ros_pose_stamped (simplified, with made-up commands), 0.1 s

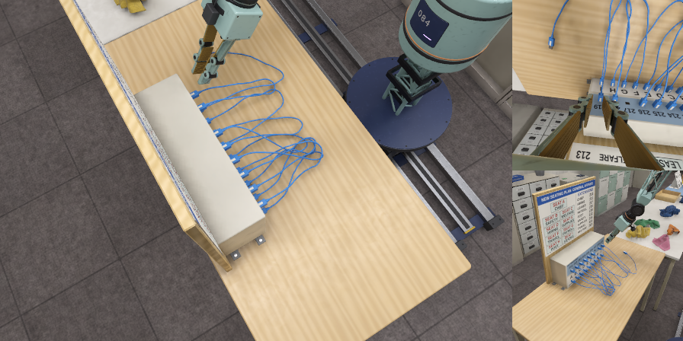R 849 -132 203, 51 -2 -86, 3 100 0, 26. Camera 1017 463 1093, -15 -30 -94, -86 51 -2
pose: {position: {x: 0.8492, y: -0.1324, z: 0.2034}, orientation: {x: 0.015, y: 0.965, z: -0.006, w: 0.262}}
gripper: {position: 0.0258}

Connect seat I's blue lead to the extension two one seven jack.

pose: {position: {x: 0.8292, y: -0.1637, z: 0.1870}, orientation: {x: 0.045, y: 0.965, z: -0.010, w: 0.258}}
